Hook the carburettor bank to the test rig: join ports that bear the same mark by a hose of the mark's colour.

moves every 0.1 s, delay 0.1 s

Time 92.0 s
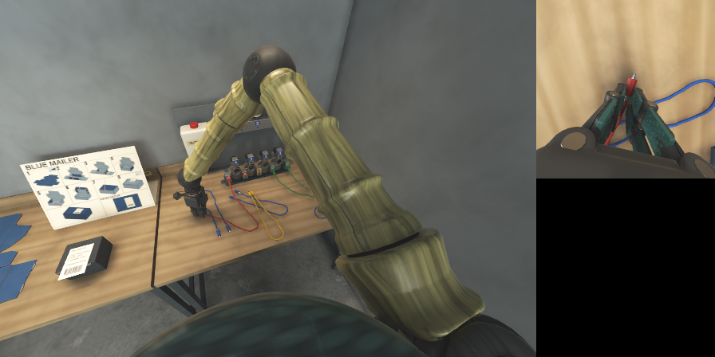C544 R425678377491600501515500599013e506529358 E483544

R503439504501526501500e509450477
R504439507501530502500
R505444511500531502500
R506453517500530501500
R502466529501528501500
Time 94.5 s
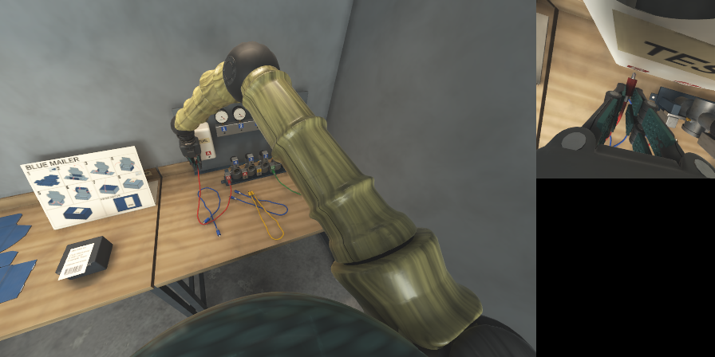C543 R415649428495599515594500533013e496528353 E483544

R499500503
hold
hold
R499497505
R498495508501500500500
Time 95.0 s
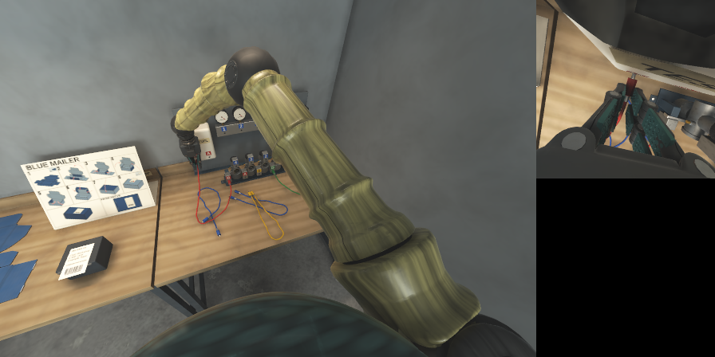C543 R415649429495599515594500533013e497530354 E483544

R497494510
R497494510
R497495510
R497495510504500502500
hold
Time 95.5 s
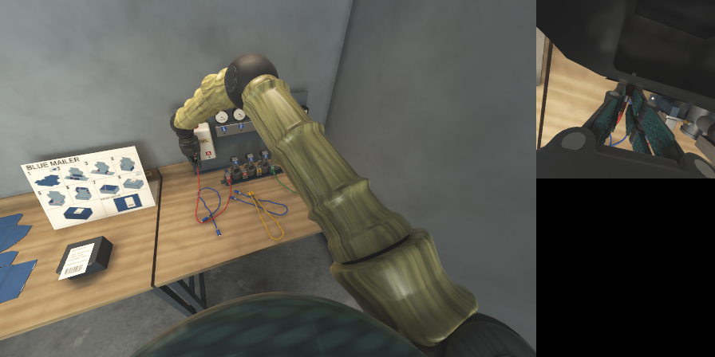C543 R414649430496599512594500533013e496533356 E483544

hold
R497494511
R497494513504500502500
R497494512
hold
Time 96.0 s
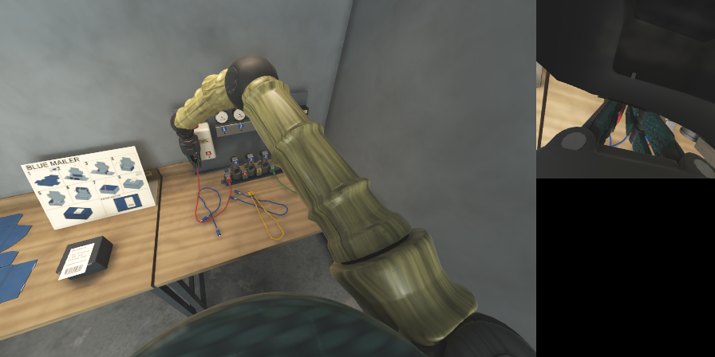C543 R414649431496599512594500533013e496533356 E483544

hold
R499496504503500501500
R500499499502500501500
R501499498
R501499498501500500500
hold
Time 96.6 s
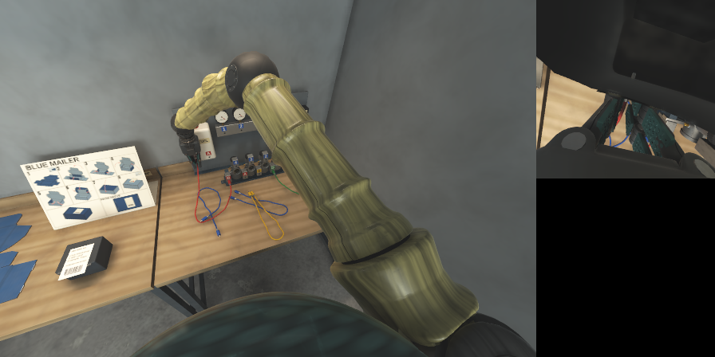C544 R414649431495599513594501533013e497532355 E483544

hold
hold
R500499500500500500513
R500499500501500501500
hold
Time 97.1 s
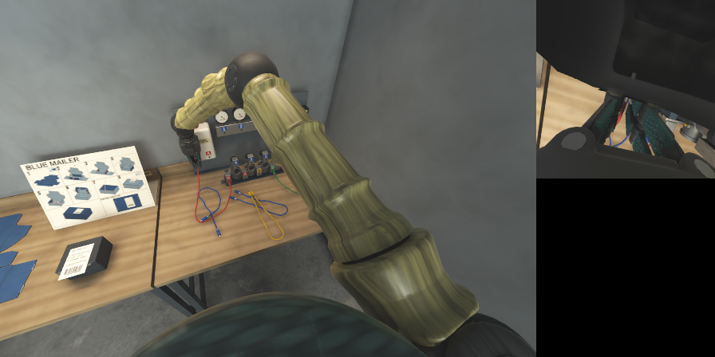C543 R414649431495599513594500533016e497532355 E483544

R500500500
hold
hold
hold
hold
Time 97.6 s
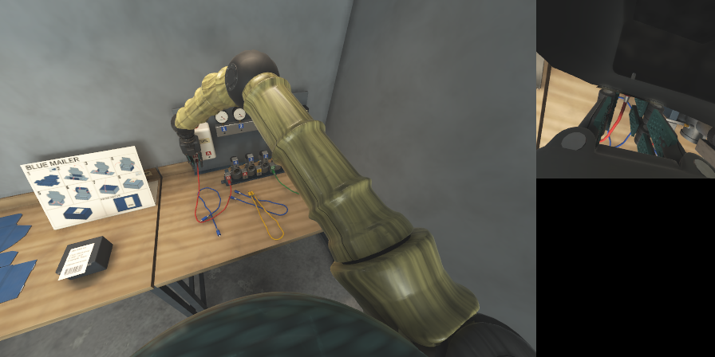C543 R414649431494599514594501533026e497532355 E483544

R502486496500500500528
R504474489
R509470472
R515475455e514452482
R519482447499499499500
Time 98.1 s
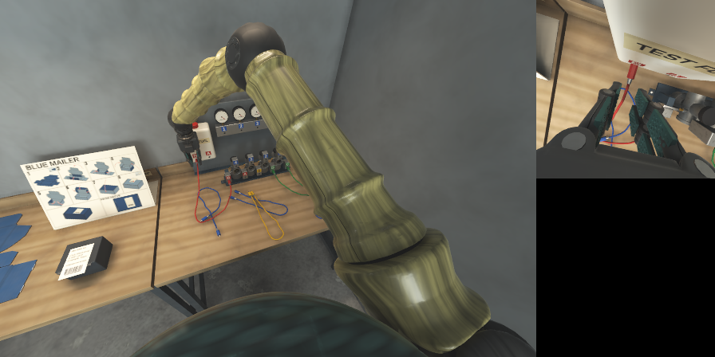C543 R417639422494599515594501533026e499521351 E483544

R523491446
R528497455498498499500
R535501466
R544507480498498499500e528482500
R551511493498497499500
